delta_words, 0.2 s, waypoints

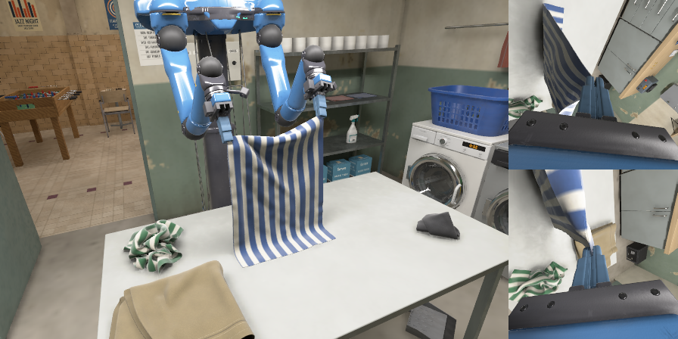R -87 251 829, 22 83 -52, 36 -56 -74, 3. L 213 219 967, 4 77 -63, 46 -58 -68, 2. Base. Camera 1476, -1 39 92, 100 3 0

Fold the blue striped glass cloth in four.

R left 17 down 37 away 39 tipaway 0 close 1 L left 17 down 37 away 40 tipnear 1 tipright 1 close 2 B500500500
